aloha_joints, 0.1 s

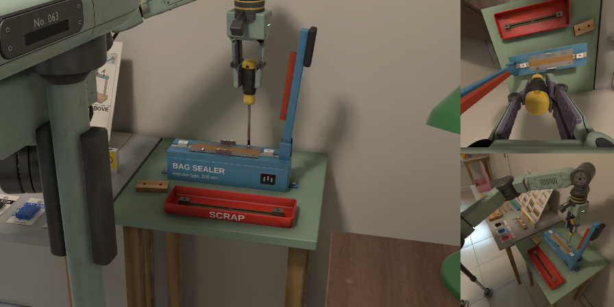R joints -25 105 75 76 78 106 128, 779 -150 244, 1 -3 -100, 6 100 -3, 30. Torso joints 612. Base. Camera -449 -498 642, 87 27 -41, 31 -95 3
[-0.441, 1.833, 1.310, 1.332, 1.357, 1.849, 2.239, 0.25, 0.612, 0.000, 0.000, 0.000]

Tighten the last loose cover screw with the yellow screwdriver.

[-0.441, 1.830, 1.310, 1.335, 1.358, 1.848, 2.256, 0.01, 0.612, 0.000, 0.000, 0.000]
